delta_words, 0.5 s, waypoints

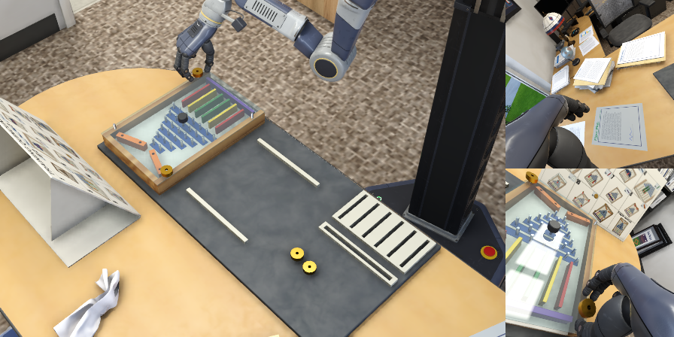R -184 1118 1295, 0 100 1, -88 1 -48, 34, tips 15 22 124, 24 71 125, 7 72 126, -10 41 65, -22 39 60. L 496 776 638, 0 100 0, 58 0 82, 96, tips 15 12 123, 21 -106 124, 4 -106 125, -13 -107 122, -28 -104 102. Base. Camera 1189, -3 76 65, 100 4 0

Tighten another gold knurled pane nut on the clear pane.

R up 1 ccw 63 close 10t500505500i500495500m500494499r500500500l500500500 L right 0 tipaway 0 B500500500
